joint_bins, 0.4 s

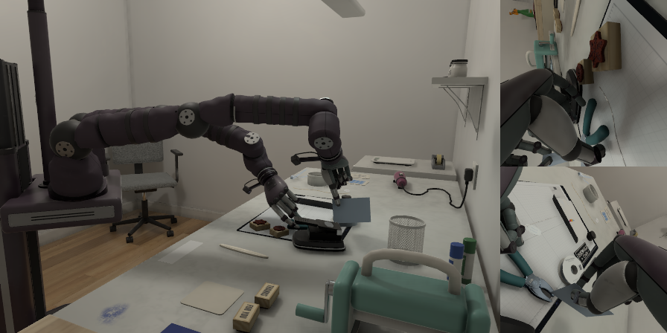R joints 16 67 -35 19 57 74 -100, 777 -459 92, 28 -8 -96, 49 87 7, 0, tips 15 33 141, 15 47 142, 6 35 72, -9 34 63, -22 33 56. L joints -38 89 5 32 28 31 -121, 676 -405 21, 61 -35 -71, 49 87 0, 44, tips 15 0 140, 15 -83 140, 7 -35 80, -9 -32 70, -22 -32 63. Torso joints 448. Camera 192 -1363 398, 32 93 -19, 94 -33 1

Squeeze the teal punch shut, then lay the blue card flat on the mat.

129 130 129 123 127 130 131 0 128 128 128 128 128 128 128 128 128 128 128 128 128 128 128 128 130 128 125 127 129 128 99 128 128 128 128 128 128 128 128 128 128 128 128 128 128 128 128
